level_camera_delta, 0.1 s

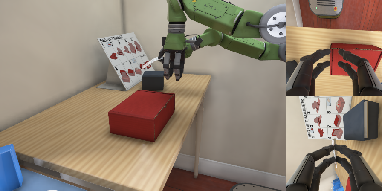R 81 180 998, -88 39 28, 37 92 -13, 0, tips 18 -6 146, 18 5 146, -18 8 147, -18 -3 144. L 106 201 746, -3 100 1, -37 -1 -93, 19, tips 18 18 146, 18 -17 146, -18 -18 146, -18 18 146. Base. Camera 357, -1 35 94, 100 3 0

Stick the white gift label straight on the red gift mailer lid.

R500500500500500500500t500515492i500477487m500473483r500512495 L500500500500500500501t500500500i500500500m500500500r500500500 B510552499
